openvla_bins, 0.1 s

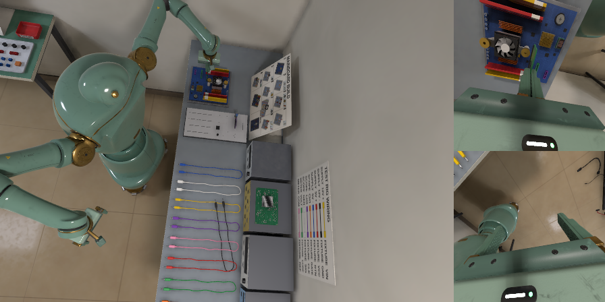R -498 286 995, -14 31 94, -41 84 -34, 110. L -104 -449 1443, -14 31 94, -99 -11 -11, 1. Base. Camera 1371, 14 -31 -94

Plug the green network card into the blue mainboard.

128 128 128 128 128 128 255 119 121 137 128 128 128 0 128 128 128
